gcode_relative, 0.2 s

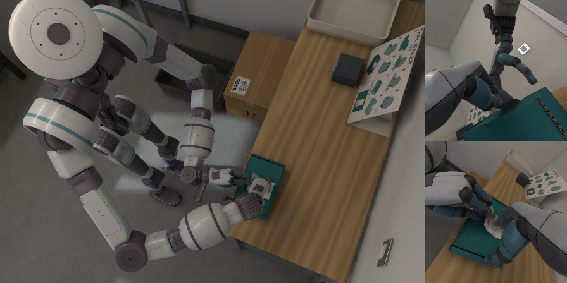R 643 -68 888, 4 -11 -99, 9 99 -11, 83, tips 21 6 153, 30 110 154, 5 111 155. L 590 -23 899, 86 31 -40, -38 -13 -92, 0, tips 22 -46 153, 25 -68 156, 9 -56 79. Base. Camera 783 -402 2535, -23 28 -93, 91 39 -11

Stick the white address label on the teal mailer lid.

T1 G91 G1 X0.5 Y0.3 Z-9.5 A0.0 B0.0 C0.0 S83.5
T2 G91 G1 X0.3 Y0.6 Z2.1 A0.0 B0.0 C0.0 S8.3
T2 M100 (thumb) -0.7 9.9 0.8
T2 M100 (index) -0.7 -5.9 0.0
T2 M100 (middle) 0.0 1.6 7.5
